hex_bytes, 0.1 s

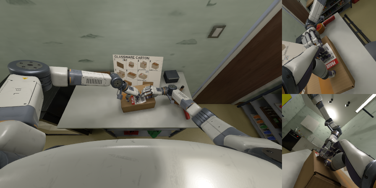R 26 615 368, -84 53 -14, -52 -85 -9, 24, tips 15 28 124, 21 67 126, 4 67 125, -13 65 121, -27 67 110. L -60 622 345, -9 99 -10, -98 -11 -16, 54, tips 15 -13 124, 22 -81 125, 4 -83 125, -12 -81 122, -27 -83 109. Base. Head 0 57. Camera 746, 0 84 54, 100 0 0

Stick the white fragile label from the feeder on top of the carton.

7FA7E97A2800800800AA08008008008007DF7FF8008008008008008008008008008008008008008008006CD800800800800800800800800800800800800800800800800800800800800
